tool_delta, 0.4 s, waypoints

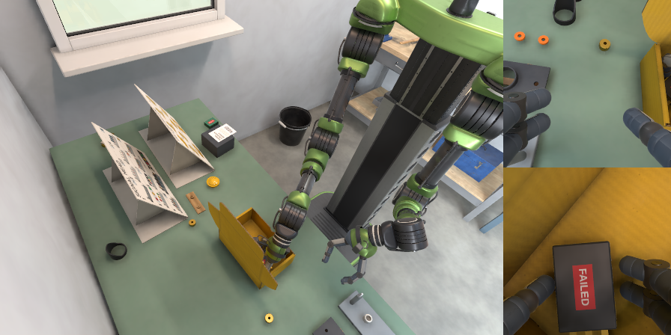R 110 1000 408, -34 94 3, 10 0 100, 53, tips 0 -36 145, 12 35 147, -12 35 146. L 323 838 323, -50 77 -40, -63 -1 77, 60, tips 0 39 145, 12 -38 146, -12 -38 146. Base. Camera 1829, 6 76 64, 100 -8 0

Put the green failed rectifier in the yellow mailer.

R529502428500499500502t500498500i500502500m500502500 L500500500500500500501t500500500i500500500m500500500 B500500500
